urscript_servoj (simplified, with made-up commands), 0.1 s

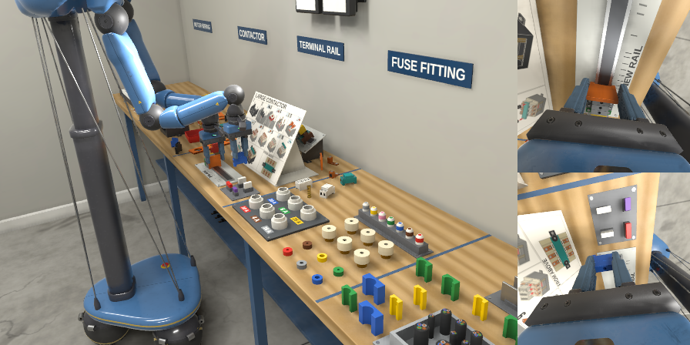R joints 17 8 101 0 -109 -123, 462 -334 986, 0 0 -100, -96 -27 0, 31. L joints -50 18 73 0 -91 154, 379 -142 911, 0 0 -100, -97 -25 0, 53. Torso joints 833. Base. Camera 250 -2064 1623, 15 91 -38, 98 -19 -8
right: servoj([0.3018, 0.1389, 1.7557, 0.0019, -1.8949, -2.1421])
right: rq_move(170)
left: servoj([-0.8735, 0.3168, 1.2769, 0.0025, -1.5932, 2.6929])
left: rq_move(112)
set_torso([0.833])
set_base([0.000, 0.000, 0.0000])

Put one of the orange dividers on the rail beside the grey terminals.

right: servoj([0.3044, 0.1450, 1.7443, 0.0029, -1.8919, -2.1444])
right: rq_move(255)
left: servoj([-0.8709, 0.3238, 1.2356, 0.0055, -1.5558, 2.6898])
left: rq_move(139)
set_base([0.000, 0.000, -0.0001])
